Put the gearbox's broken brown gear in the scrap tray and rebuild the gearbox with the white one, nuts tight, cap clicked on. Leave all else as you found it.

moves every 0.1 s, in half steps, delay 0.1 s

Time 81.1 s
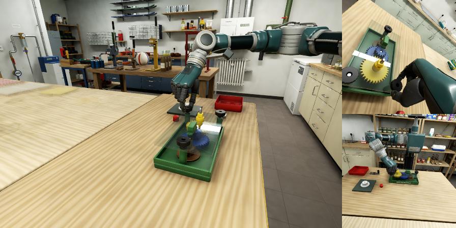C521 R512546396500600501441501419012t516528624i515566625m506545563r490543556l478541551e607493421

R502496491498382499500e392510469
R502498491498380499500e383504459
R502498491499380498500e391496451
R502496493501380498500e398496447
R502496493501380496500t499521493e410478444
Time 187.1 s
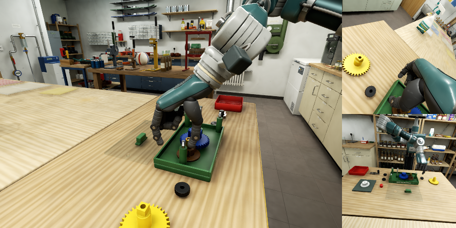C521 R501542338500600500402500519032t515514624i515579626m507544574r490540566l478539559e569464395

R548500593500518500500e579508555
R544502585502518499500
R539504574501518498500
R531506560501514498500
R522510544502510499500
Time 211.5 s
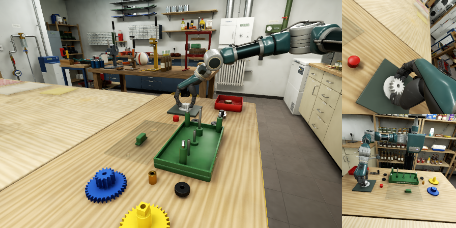C521 R516560444500600500408500539035t515521624i524570625m506571625r490540566l478539560e618491422

Rt500499500i500494500m500501500
Rt500501500i499499500m500499500
R501498498t501508499i499497499m500495499r500500499l501500499
Rt501516497i499495498m500492498r500500497l501500497
Rt501514497m500494498
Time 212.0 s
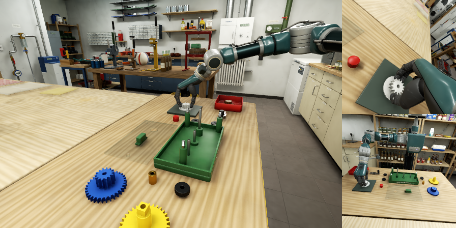C521 R516560445500600500408500539032t515521625i524567626m507569626r490540566l479539559e618491422

Rt501514497i499493499m499493498r500500497
Rr500500497l501501497
R501494498i499493498
R500472494t501514497m500493498r500500497
R500448485i499493498r500500497l500500498e508482498
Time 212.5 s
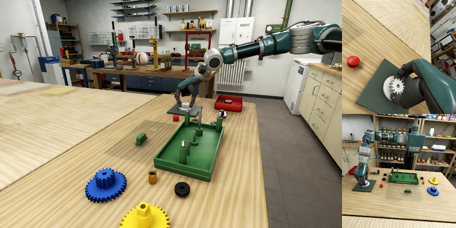C521 R516559445500600500408500539030t515523624i524567626m506569625r490540561l479540555e618491422

R499432457t501515497l500500498
R497426428i499492498m500493497r500501497l500500498
R494434408l500501498
R493448398t501517496i498491498m500492497
R493460392r500501499e484478496
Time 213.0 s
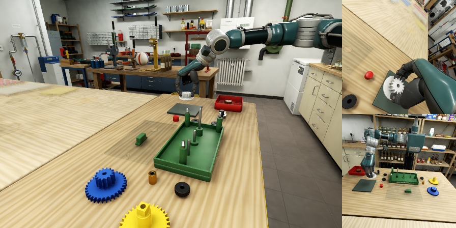C521 R515542428500600500408500540029t515523624i525567625m506568625r490541557l479540552e620486421

R493468390l500501499e480474495
R492474388t502517496r499501499e474474495
R492480386e463476494
R492484386e456474491
R494490386e449472487
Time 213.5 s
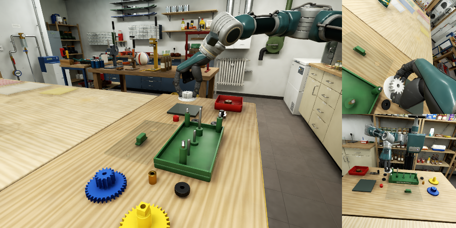C521 R512535399500600501408500540029t514523624i524567626m505568625r490542556l478542551e614479420

R494494386e441472483
R493498384e434472479
R492506386e426476472
R493516390e423480469
R495524404e428490470
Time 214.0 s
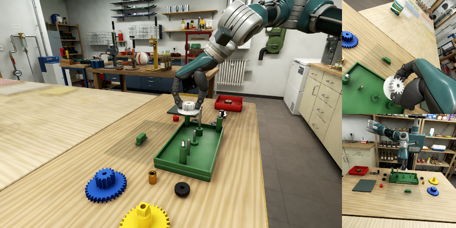C521 R510535368500600501408500540029t514523624i524567626m505568625r490542556l478542551e596471414

R495532422e436498472
R499536451
R501534473
R501522487
hold
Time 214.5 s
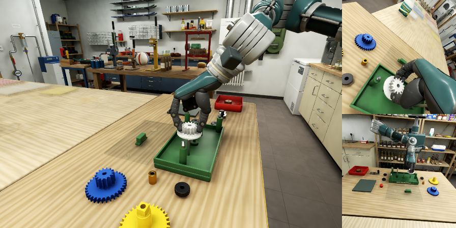C521 R509543353500600500408500539029t514523624i524567626m505568625r490542556l478542550e581471407

hold
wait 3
R501502498
R501508498
R501512496
R499510496t501517496i498490497m501493498r500501500
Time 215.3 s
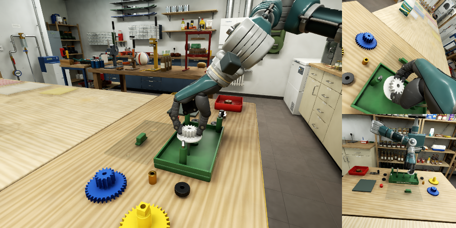C521 R509545353500600500408500539029t514523624i524567626m505568625r490542556l478542550e580472407

R499510496
R501510498
R501510498
R501510498
R501512498
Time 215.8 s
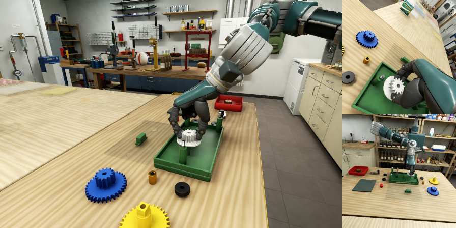C521 R509548353500600500408500539029t514523624i524567625m506568625r490543556l478542550e579474407

R501512498
R501510498
R501510498
R501510498
R501510498
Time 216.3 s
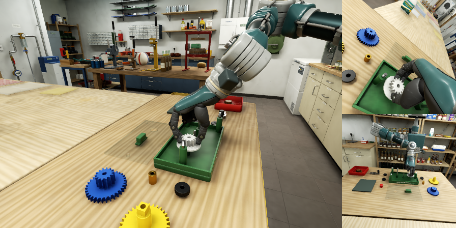C521 R509551353500600500408500539029t514523624i524567625m506568625r490543556l478542550e578476407

R501510498
R501512498t503517496
R501512498e498502501
R501510498
R501508498
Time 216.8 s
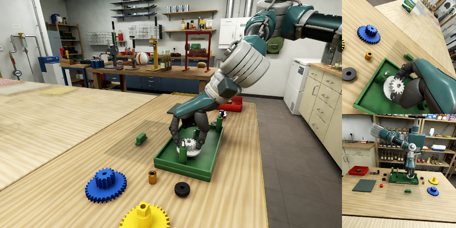C521 R509554353500600500408500539029t514523624i524567625m506568625r490543556l478542550e577477407

R501510498
R499510498
R501510498
R501510498
R501512498
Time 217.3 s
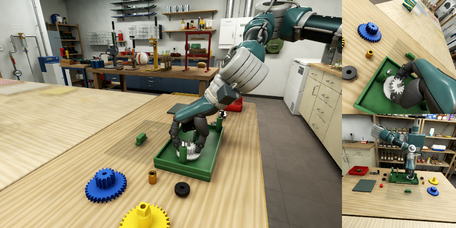C521 R509557353500600500408500539029t515523624i524567625m506568625r490543556l478542550e576479407

R501508498
R501504498
R501500498
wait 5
R501498496t501509498i499495499m500497499
Rt500499500i500499500m500499500
Ri500501500m500501500
R501498498t500499500i500502500m500502500
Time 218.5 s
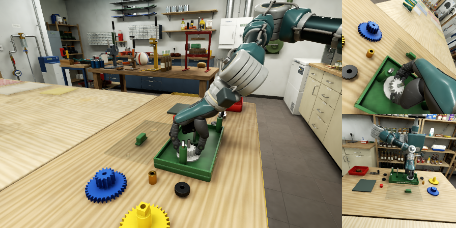C521 R509558353500600500408500539031t514521624i524567626m506568625r490543556l478542550e575480407

Rt500499500i500502500m500503500
Rt500498500i500503500m500503500
Rt500492500i499511500m500509500r500500503l500499503
Ri499511500m501509500r500499504
Rt501495500i499508500r500498507l501498506
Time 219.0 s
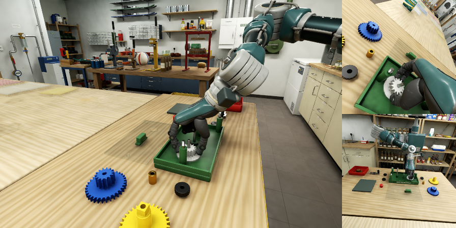C521 R509558353500600500408500539044t514517624i524575626m506576625r490542558l478541552e576480407

Ri500502500m500502500l501499503
R501496498r500501503l500500502
R501476498r500500502l500500502
R499452498t500504500i500497500m500497500r500499503l500499504
R496428495500498500500t500505500i500495500m500495500l501499503
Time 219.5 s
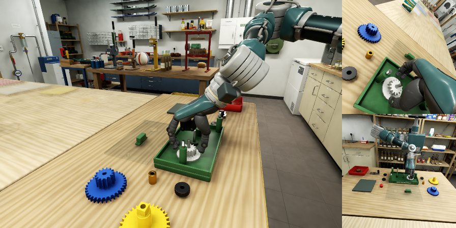C521 R509555353500600500408500539051t515514624i524580626m506580625r490541564l478540557e576479407

R490416486500494500500t500505500i500495500m500495500e514456492
R465432464500486500500t500504500i500494500m500495500e488462478
R441460442500478500500t500504500i500494500m500495500e457480464
R430498432500474500500t500504500m500496500e442502462
R433530435500472500500t500504500e438522463
